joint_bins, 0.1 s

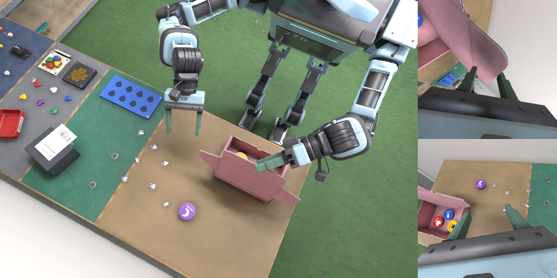R joints 108 42 -54 93 -116 78 21, 681 -230 199, 62 25 -75, 37 -93 0, 76. L joints 95 4 -21 83 -131 76 104, 702 20 266, 59 -69 -43, 58 -2 82, 46. Torso joints 334. Base. Camera 994 -30 1003, -37 -13 -92, -44 89 5

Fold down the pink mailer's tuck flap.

128 128 128 128 128 128 128 176 124 129 127 134 126 124 126 76 128 128 128 128
